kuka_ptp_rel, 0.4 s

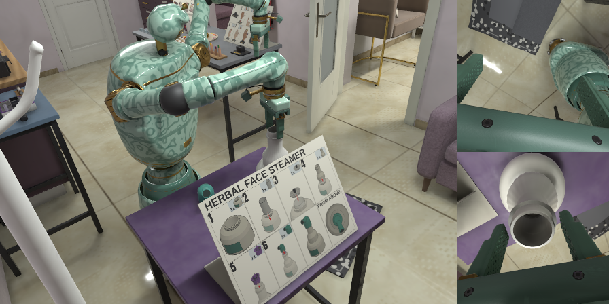R joints 123 20 -97 68 -113 118 -39, 608 -126 226, -1 0 -100, -74 67 1, 61. L joints 37 134 -15 118 162 -100 41, 339 440 287, 0 0 -100, 0 -100 0, 110. Torso joints 210. Base. Camera 954 -1026 792, -42 72 -55, 89 44 -10

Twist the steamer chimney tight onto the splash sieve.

R: PTP_REL {A1 1.76, A2 -0.15, A3 -3.13, A4 0.23, A5 3.87, A6 -2.84, A7 -36.54}
R: GRIP(20.8)
